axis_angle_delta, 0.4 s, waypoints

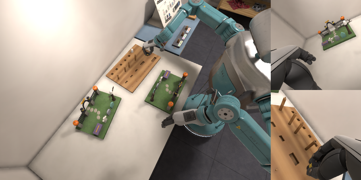R 587 -334 100, 0 0 -100, 93 -37 0, 8, tips 15 34 125, 22 57 126, 4 56 125. L 547 257 323, 0 0 -100, -100 0 0, 96, tips 15 12 123, 21 -106 124, 4 -106 125. Base. Camera 729 392 941, -2 -45 -89, -100 9 -2

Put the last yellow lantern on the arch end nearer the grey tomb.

right position: -4.7 7.6 3.8; rotation: -0.03 0.98 0.20 0.2; gripper: 0.0; thumb: 0.1 1.0 -0.2; index: -0.1 -0.8 -0.3; middle: 0.0 -0.4 -0.1
left position: 0.0 0.0 0.0
base: 0.0 0.0 0.0
